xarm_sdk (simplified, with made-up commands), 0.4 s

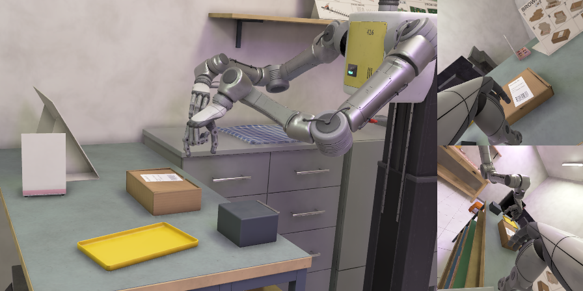R 583 -331 183, 23 23 -94, 28 92 29, 69, tips 12 8 134, 25 94 135, 6 94 135, -11 94 131. L 668 22 152, -5 -1 -100, -98 -18 5, 43, tips 12 -10 134, 16 -91 136, 7 -47 80, -11 -44 71. Base. Camera 1092 1533 522, -30 -93 -22, -96 29 6
right.set_servo_cartesian([583.0, -330.5, 183.2, 162.8, 8.7, 160.4])
right.set_gripper_position(567)
right.move_thumb(11.7, 8.3, 134.0)
right.move_index(24.6, 93.8, 135.4)
right.move_middle(6.2, 93.7, 135.4)
right.move_ring(-11.5, 94.3, 131.1)
left.set_servo_cartesian([668.2, 21.7, 151.7, 177.3, 0.1, -79.8])
left.set_gripper_position(349)
left.move_thumb(11.9, -10.2, 134.3)
left.move_index(15.9, -90.6, 135.9)
left.move_middle(7.0, -47.4, 80.2)
left.move_ring(-10.8, -43.6, 71.3)
base.move(0.0, 0.0, 0.0)

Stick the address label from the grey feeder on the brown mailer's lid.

right.set_servo_cartesian([583.1, -330.5, 183.0, 162.8, 8.7, 160.4])
right.move_thumb(11.5, 9.0, 134.0)
right.move_index(24.7, 93.1, 135.3)
right.move_middle(6.0, 93.0, 134.9)
right.move_ring(-11.5, 94.1, 131.1)
left.set_servo_cartesian([648.1, 72.0, 211.8, 187.0, 0.3, -79.9])
left.set_gripper_position(346)
left.move_thumb(12.4, -10.3, 134.5)
left.move_index(16.0, -90.3, 135.8)
left.move_middle(6.6, -47.5, 79.8)
left.move_ring(-10.8, -43.7, 70.8)
base.move(0.2, 0.0, 0.0)
